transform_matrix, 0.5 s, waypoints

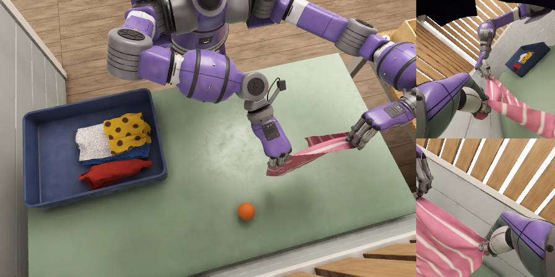R 595 68 319, 30 15 -94, 94 11 32, 0, tips 19 45 125, 16 55 126, 5 41 123, -13 47 122. L 593 286 331, 28 -42 -86, 2 90 -43, 0, tips 16 -47 125, 22 -56 127, 3 -47 126, -13 -47 122. Base. Camera 766 -178 1040, -36 10 -93, 24 97 1
right matrix: -0.153 0.942 0.298 0.595 0.983 0.113 0.148 0.068 0.106 0.316 -0.943 0.319; gripper: 0.000; thumb: 0.019 0.045 0.125; index: 0.016 0.055 0.126; middle: 0.005 0.041 0.123; ring: -0.013 0.047 0.122
left matrix: -0.959 0.016 0.284 0.593 -0.109 0.903 -0.417 0.286 -0.263 -0.430 -0.863 0.331; gripper: 0.000; thumb: 0.016 -0.047 0.125; index: 0.022 -0.056 0.127; middle: 0.003 -0.047 0.126; ring: -0.013 -0.047 0.122
base: 0.000 0.000 0.000

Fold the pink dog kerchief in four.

right matrix: -0.152 0.945 0.289 0.600 0.986 0.124 0.112 0.070 0.070 0.302 -0.951 0.322; thumb: 0.018 0.069 0.114; index: 0.019 0.037 0.119; middle: 0.005 0.039 0.121
left matrix: -0.954 0.023 0.299 0.597 -0.103 0.910 -0.401 0.289 -0.281 -0.413 -0.866 0.327; thumb: 0.018 -0.073 0.113; index: 0.019 -0.038 0.120; middle: 0.005 -0.040 0.121
